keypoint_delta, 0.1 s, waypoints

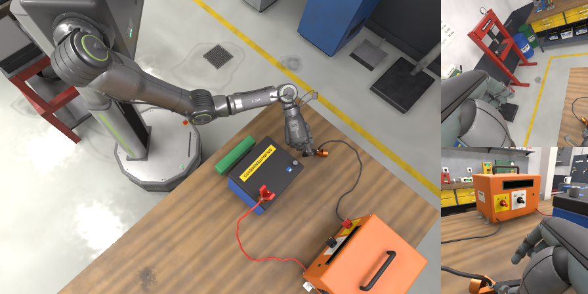R 369 1036 410, 56 79 -24, -15 -19 -97, 25, tips 18 25 148, 18 83 149, 8 53 76, -12 51 68, -26 50 61. L 272 356 572, 0 100 0, -100 0 2, 114, tips 18 13 147, 25 -124 148, 5 -124 149, -15 -125 145, -33 -123 122. Camera 2006, 0 93 37, 100 0 0

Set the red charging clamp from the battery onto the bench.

R495408490504501537514496503t500489500i500515500m500499511r500498508l501497509 L500500500500500500500500500
